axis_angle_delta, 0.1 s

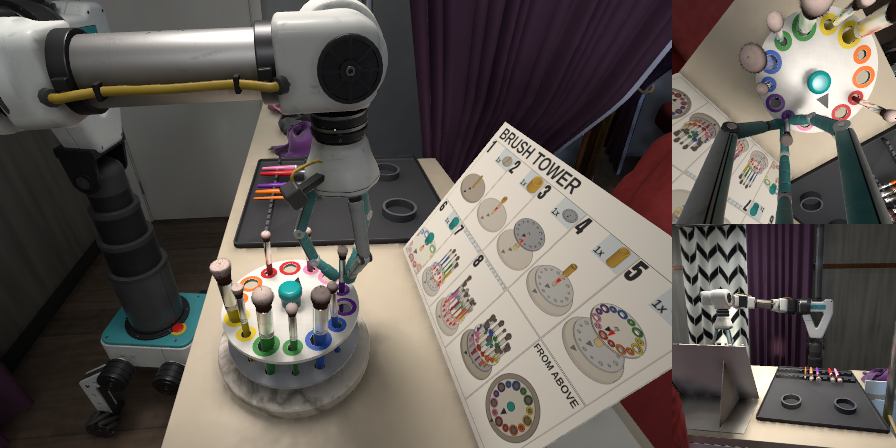R 627 -412 126, 5 4 -100, -47 88 1, 5, tips 0 -5 199, 14 8 199, -4 4 199. Base. Camera 636 -796 466, -5 83 -56, 100 6 0

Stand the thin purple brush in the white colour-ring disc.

position: 0.0 0.0 -0.2; gripper: 0.0; thumb: 0.0 0.1 0.0; index: -0.2 -0.1 -0.1; middle: 0.2 -0.2 0.0
base: 0.0 0.0 0.0
